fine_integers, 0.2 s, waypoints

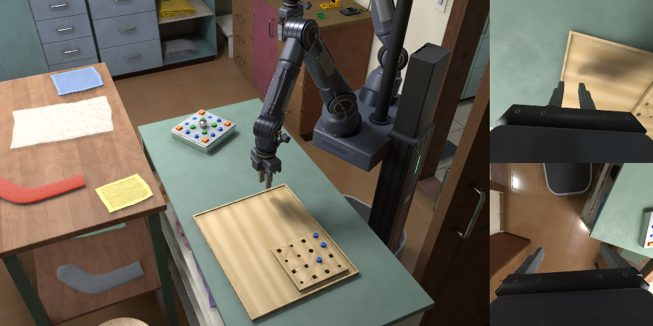R 446 -1 309, 0 0 -100, 0 100 0, 110. L 72 591 82, 1 0 -100, -97 23 0, 27. Base. Camera -691 1522 1157, 52 -57 -64, -74 -67 -1
44568,-127,30870,2,-31391,19,11000,7242,59140,8227,-19446,24606,-26,2734,0,0,0

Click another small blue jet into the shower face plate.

44569,-126,30873,1,-31390,25,11000,1749,59928,8168,-18802,25117,-43,2734,-1,-1,-1
